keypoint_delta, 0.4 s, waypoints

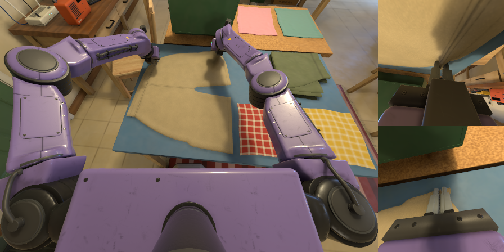R 172 487 724, 6 73 68, 100 0 -9, 7. L -190 487 646, 5 80 59, -100 -1 10, 11. Base. Head 0 66. Camera 1288, 0 91 42, 100 0 0

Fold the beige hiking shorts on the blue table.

R496470481497501500506501499 L499485491508499502497498503 B500500500
